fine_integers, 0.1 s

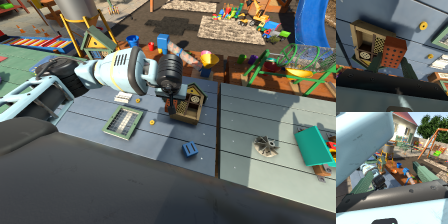R 374 -91 553, 60 80 -7, 74 -52 42, 110. L 505 87 138, 32 2 -95, -5 100 1, 52. Base. Head 15 56. Camera 186 19 530, 54 15 -83, 26 -97 0
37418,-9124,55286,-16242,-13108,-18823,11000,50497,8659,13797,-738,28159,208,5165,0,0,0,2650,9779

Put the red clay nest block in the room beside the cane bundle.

37391,-9152,55280,-16230,-13109,-18826,11000,52378,2943,13854,237,28148,-95,4052,-11,14,1,2651,9768
